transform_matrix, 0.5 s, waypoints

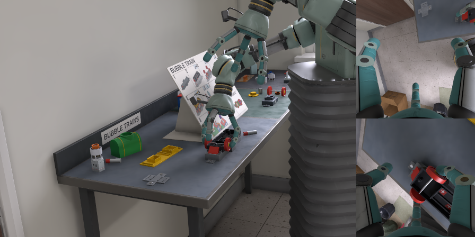R 492 77 58, 25 43 -87, -41 -76 -50, 94, tips 0 -59 147, 44 28 147, -45 29 147. L 458 302 331, 46 9 -89, -16 -97 -18, 142, tips 0 82 147, 71 -41 147, -71 -41 147. Base. Camera 643 1477 566, -3 -96 -29, -100 5 -7
right matrix: 0.877 -0.410 0.250 0.492 -0.480 -0.764 0.431 0.077 0.015 -0.498 -0.867 0.058; gripper: 0.094; thumb: 0.000 -0.059 0.147; index: 0.044 0.028 0.147; middle: -0.045 0.029 0.147
left matrix: 0.875 -0.163 0.456 0.458 -0.228 -0.969 0.092 0.302 0.427 -0.184 -0.885 0.331; gripper: 0.142; thumb: 0.000 0.082 0.147; index: 0.071 -0.041 0.147; middle: -0.071 -0.041 0.147
base: 0.000 0.000 0.000

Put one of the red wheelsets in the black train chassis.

right matrix: 0.877 -0.411 0.248 0.492 -0.480 -0.766 0.429 0.075 0.014 -0.495 -0.869 0.056; gripper: 0.096; index: 0.043 0.032 0.147; middle: -0.043 0.036 0.146
left matrix: 0.875 -0.163 0.455 0.458 -0.229 -0.969 0.093 0.302 0.426 -0.185 -0.885 0.332
